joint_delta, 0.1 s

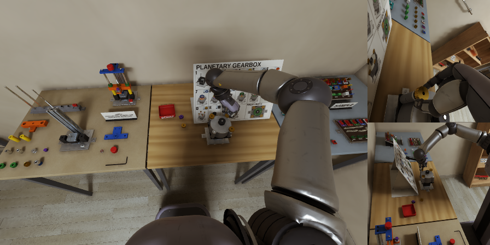R joints 106 29 47 75 104 97 -18, 508 -237 129, 0 0 -100, -59 -81 0, 11, tips 11 22 105, 12 55 106, 5 37 53, -8 35 48. Torso joints 808. Base. Camera 122 -6 669, 55 -4 -83, -7 -100 0

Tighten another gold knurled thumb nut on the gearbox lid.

R432481535304677574716489t503512497i502490497m500501499r500500500 B500500500
